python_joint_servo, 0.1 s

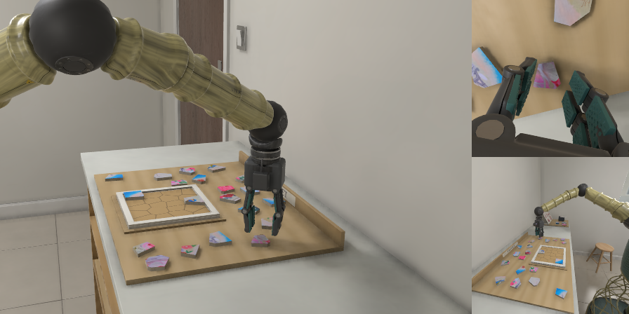R joints 125 41 37 92 -62 -64 -23, 811 -341 861, 0 0 -100, 82 -58 0, 47. Torso joints 531. Camera 365 -1326 1342, 34 89 -29, 94 -35 2
arm.servo_j([2.184, 0.709, 0.641, 1.599, -1.079, -1.111, -0.398])
arm.gripper.move(0.047)
torso.move(0.531)

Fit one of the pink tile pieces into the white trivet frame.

arm.servo_j([2.181, 0.708, 0.641, 1.599, -1.080, -1.108, -0.403])
